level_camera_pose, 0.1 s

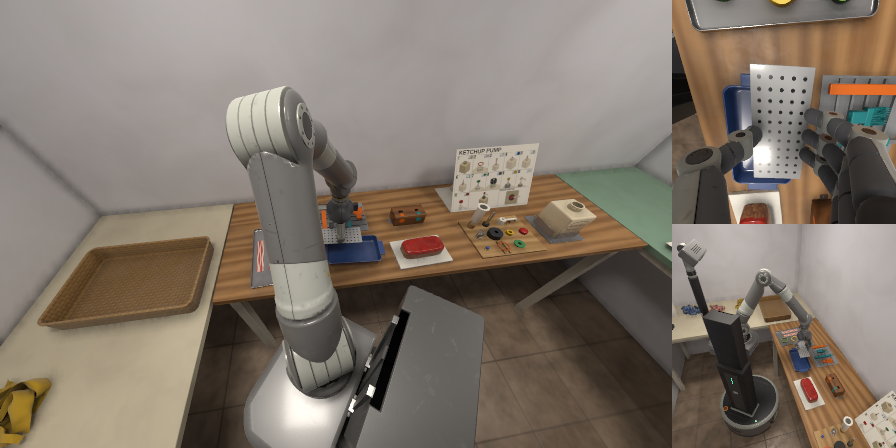R 13 696 590, -1 100 2, -7 -3 100, 53, tips 0 -42 176, 30 35 178, 0 34 178, -30 34 178. Base. Head -62 48. Camera 802, 0 74 67, 100 0 0
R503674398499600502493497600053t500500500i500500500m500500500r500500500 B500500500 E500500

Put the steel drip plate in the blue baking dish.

R512677392500600502494498600038t500513497i500494499m500494499r500494499
